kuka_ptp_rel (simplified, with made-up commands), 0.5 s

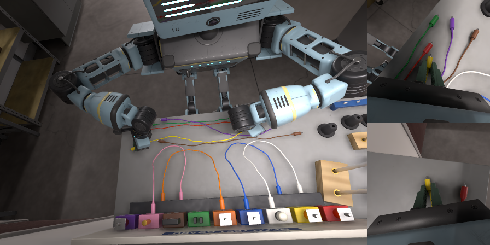R joints 145 59 -112 130 -106 102 -42, 447 -347 15, 18 -47 -86, -93 -36 0, 13. L joints 144 24 -111 114 -69 101 19, 397 171 15, -21 47 -86, 91 41 0, 12. Torso joints 276. Base. Camera 676 -50 734, -41 -10 -91, 5 99 -14

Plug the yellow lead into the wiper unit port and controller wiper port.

R: PTP_REL {A1 2.29, A2 1.10, A3 1.92, A4 1.25, A5 1.47, A6 0.32, A7 -5.02}
R: GRIP(0.0)
L: PTP_REL {A1 1.83, A2 -0.33, A3 2.12, A4 1.65, A5 -0.54, A6 2.01, A7 -5.26}
L: GRIP(0.5)
